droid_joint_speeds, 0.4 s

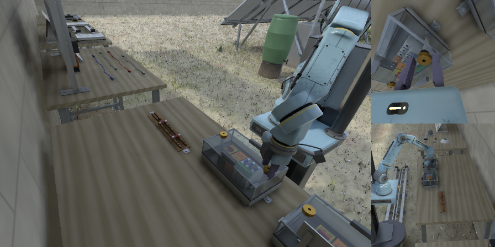R joints -40 35 -18 97 -3 59 35, 530 244 112, 0 -1 -100, 55 83 -1, 36. Torso joints 508. Base. Camera 954 437 524, -46 -69 -56, -85 53 5

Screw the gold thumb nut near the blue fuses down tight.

[0.35, -0.09, 0.57, 0.10, -0.37, -0.10, -1.65, 0.50, 0.000, 0.000, 0.000, 0.000]
